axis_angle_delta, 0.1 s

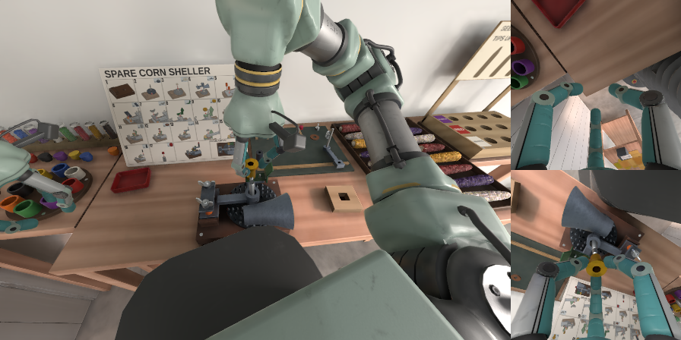R 328 -113 188, 5 6 -100, 31 95 7, 25, tips 0 -21 146, 19 11 146, -17 10 146. L 395 267 148, 1 0 -100, -27 -96 -1, 45, tips 0 30 146, 27 -15 147, -26 -16 146. Base. Head -22 47. Camera 99 -29 430, 63 -26 -73, -37 -93 0

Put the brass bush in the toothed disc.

right position: 0.0 0.0 -1.7; gripper: 1.0; thumb: 0.0 0.8 -0.4; index: -1.1 -0.7 -0.5; middle: 1.1 -0.5 -0.5
left position: 0.0 0.0 0.0; rotation: 1.00 0.00 0.06 0.1; gripper: 4.5; thumb: 0.0 0.0 0.0; index: 0.0 0.0 0.0; middle: 0.0 0.0 0.0
base: 0.0 0.0 0.0
